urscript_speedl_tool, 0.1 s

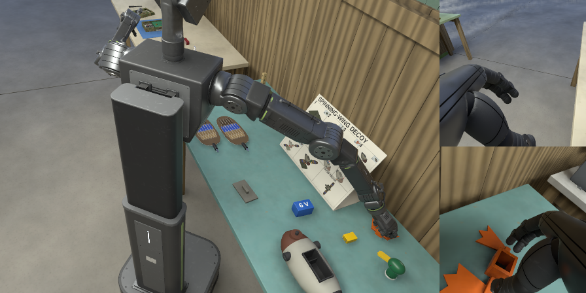R 698 1053 747, 17 97 16, 67 0 -74, 44, tips 12 10 105, 20 68 106, 6 66 105, -9 34 56, -18 33 50. L -405 796 1701, 22 82 53, 93 0 -38, 50, tips 12 -7 104, 20 -70 105, 6 -70 105, -8 -34 55, -18 -33 50. Base. Camera 1888, 5 67 74, 100 -8 0

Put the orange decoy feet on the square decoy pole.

speedl(in_tool([-0.003, 0.000, 0.012, 0.00, 0.00, 0.00]), a=5) # right
rq_move(141) # right
set_thumb([0.000, 0.010, 0.000]) # right
set_index([0.000, -0.021, 0.000]) # right
set_middle([0.000, -0.015, 0.000]) # right
set_ring([0.000, 0.000, 0.000]) # right
set_little([0.000, 0.000, 0.000]) # right
speedl(in_tool([0.000, 0.000, 0.000, 0.00, 0.00, 0.00]), a=5) # left
rq_move(97) # left
set_thumb([0.000, 0.000, 0.000]) # left
set_index([0.000, 0.000, 0.000]) # left
set_middle([0.000, 0.000, 0.000]) # left
set_ring([0.000, 0.000, 0.000]) # left
set_little([0.000, 0.000, 0.000]) # left
set_base([0.000, 0.000, 0.00])
